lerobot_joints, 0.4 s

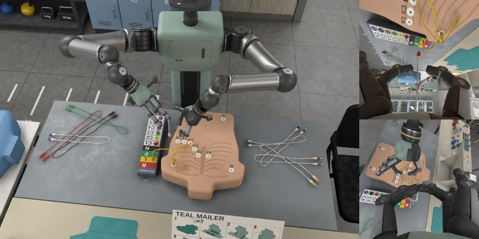R joints 123 57 -90 110 -60 37 149, 512 -114 424, 16 68 -72, 92 16 37, 0, tips 0 -10 130, 23 77 145, 0 4 132, -23 78 145. L joints 99 31 -81 111 -66 12 3, 487 -45 260, 5 -54 -84, 99 11 -1, 25, tips 0 23 129, 23 -102 129, 0 -20 130, -23 -103 129. Torso joints 679. Base. Camera 1401 4 1571, -59 -3 -81, -3 100 -2
{"right_j1.pos": 123.0, "right_j2.pos": 56.8, "right_j3.pos": -89.8, "right_j4.pos": 110.3, "right_j5.pos": -60.4, "right_j6.pos": 37.2, "right_j7.pos": 148.5, "right_grip.pos": 0, "right_thumb_x.pos": 0.0, "right_thumb_y.pos": -10.3, "right_thumb_z.pos": 130.0, "right_index_x.pos": 23.0, "right_index_y.pos": 77.4, "right_index_z.pos": 145.4, "right_middle_x.pos": 0.0, "right_middle_y.pos": 3.6, "right_middle_z.pos": 132.4, "right_ring_x.pos": -23.0, "right_ring_y.pos": 77.6, "right_ring_z.pos": 144.9, "left_j1.pos": 98.7, "left_j2.pos": 31.3, "left_j3.pos": -81.0, "left_j4.pos": 111.4, "left_j5.pos": -66.1, "left_j6.pos": 12.3, "left_j7.pos": 3.3, "left_grip.pos": 20, "left_thumb_x.pos": 0.0, "left_thumb_y.pos": 22.9, "left_thumb_z.pos": 128.8, "left_index_x.pos": 23.0, "left_index_y.pos": -102.3, "left_index_z.pos": 128.9, "left_middle_x.pos": 0.0, "left_middle_y.pos": -19.6, "left_middle_z.pos": 130.4, "left_ring_x.pos": -23.0, "left_ring_y.pos": -102.9, "left_ring_z.pos": 128.7, "t1.pos": 679.4, "forward.pos": 0.0, "left.pos": 0.0, "turn_left.pos": 0.0}

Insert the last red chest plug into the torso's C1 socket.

{"right_j1.pos": 123.0, "right_j2.pos": 56.9, "right_j3.pos": -89.8, "right_j4.pos": 110.4, "right_j5.pos": -60.4, "right_j6.pos": 37.2, "right_j7.pos": 148.6, "right_grip.pos": 0, "right_thumb_x.pos": 0.0, "right_thumb_y.pos": -3.1, "right_thumb_z.pos": 124.9, "right_index_x.pos": 23.0, "right_index_y.pos": 76.9, "right_index_z.pos": 145.0, "right_middle_x.pos": 0.0, "right_middle_y.pos": -8.4, "right_middle_z.pos": 124.3, "right_ring_x.pos": -23.0, "right_ring_y.pos": 77.0, "right_ring_z.pos": 144.8, "left_j1.pos": 96.1, "left_j2.pos": 26.2, "left_j3.pos": -83.1, "left_j4.pos": 109.4, "left_j5.pos": -63.8, "left_j6.pos": 7.5, "left_j7.pos": 4.2, "left_grip.pos": 18, "left_thumb_x.pos": 0.0, "left_thumb_y.pos": 21.6, "left_thumb_z.pos": 128.3, "left_index_x.pos": 23.0, "left_index_y.pos": -102.2, "left_index_z.pos": 129.4, "left_middle_x.pos": 0.0, "left_middle_y.pos": -18.9, "left_middle_z.pos": 130.7, "left_ring_x.pos": -23.0, "left_ring_y.pos": -102.9, "left_ring_z.pos": 129.7, "t1.pos": 679.7, "forward.pos": 0.0, "left.pos": 0.0, "turn_left.pos": 0.0}
